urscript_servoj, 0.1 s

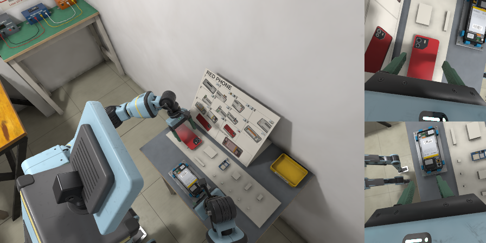R joints 89 49 -32 119 -81 100 -27, 450 -202 117, 0 50 -87, 100 -1 0, 55. L joints 109 27 -62 74 -88 85 -47, 629 100 56, 1 -50 -87, -100 0 -1, 92. Torso joints 297. Base. Camera 320 -391 1025, 29 48 -83, 75 -65 -11
servoj([1.5485, 0.8639, -0.5517, 2.0788, -1.4126, 1.7507, -0.4794]) # right
rq_move(127) # right
servoj([1.8996, 0.4677, -1.0864, 1.2905, -1.5286, 1.4828, -0.8168]) # left
rq_move(41) # left
set_torso([0.297])
set_base([0.000, 0.000, 0.0000])

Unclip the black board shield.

servoj([1.8927, 0.4829, -1.0653, 1.4296, -1.5119, 1.4663, -0.6940]) # left
set_base([0.000, 0.000, -0.0003])
